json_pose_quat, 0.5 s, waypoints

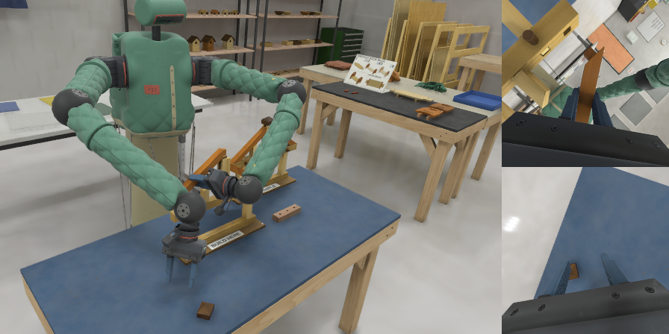R 1059 -145 883, 27 -20 -94, -60 -80 0, 56. L 778 -23 1036, -80 -58 -17, 19 -51 84, 24. Base. Camera 1867 -348 1651, -81 39 -44, 40 91 8
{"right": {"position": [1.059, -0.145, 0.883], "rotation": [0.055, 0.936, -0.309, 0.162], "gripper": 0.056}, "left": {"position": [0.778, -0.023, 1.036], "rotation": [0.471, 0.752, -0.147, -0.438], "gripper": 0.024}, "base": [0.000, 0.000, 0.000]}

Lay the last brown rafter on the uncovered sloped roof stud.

{"right": {"position": [1.059, -0.145, 0.884]}, "left": {"position": [0.776, -0.023, 1.025], "rotation": [0.469, 0.756, -0.139, -0.435], "gripper": 0.001}}
